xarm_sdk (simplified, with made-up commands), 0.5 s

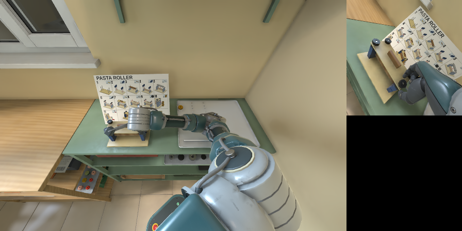R 472 -120 122, 1 -1 -100, 98 -20 1, 22, tips 11 22 124, 16 75 125, 7 43 68, -10 41 60, -22 40 54. Base. Head -39 50. Camera 113 -52 619, 50 -40 -77, -63 -78 0
arm.set_servo_cartesian([472.3, -119.6, 122.4, 179.5, 0.5, 78.3])
arm.set_gripper_position(198)
arm.move_thumb(10.9, 21.7, 123.7)
arm.move_index(16.5, 74.9, 125.1)
arm.move_middle(6.8, 43.3, 68.4)
arm.move_ring(-9.7, 41.0, 59.6)
arm.move_little(-21.8, 40.3, 53.7)
base.move(0.0, 0.0, 0.0)
head.move(-39.0, 50.1)

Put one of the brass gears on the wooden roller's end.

arm.set_servo_cartesian([472.5, -119.1, 144.3, 179.5, 0.5, 78.3])
arm.set_gripper_position(236)
arm.move_thumb(15.4, 17.7, 124.1)
arm.move_index(15.5, 75.8, 125.1)
arm.move_middle(6.0, 43.7, 74.1)
arm.move_ring(-9.7, 40.7, 64.9)
arm.move_little(-21.6, 39.9, 57.6)
